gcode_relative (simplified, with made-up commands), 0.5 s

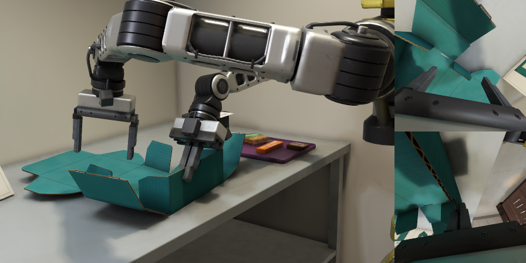R 420 94 69, 0 59 -80, -100 -1 0, 3. L 575 168 124, 14 2 -99, 89 43 14, 103. Base. Camera -148 971 406, 51 -83 -23, -86 -52 -3

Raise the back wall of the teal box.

T1 G91 G1 X0.0 Y0.0 Z0.0 A0.0 B0.0 C0.0 S0.0
T2 G91 G1 X15.2 Y-9.7 Z-13.2 A2.9 B-0.7 C-22.8 S103.0
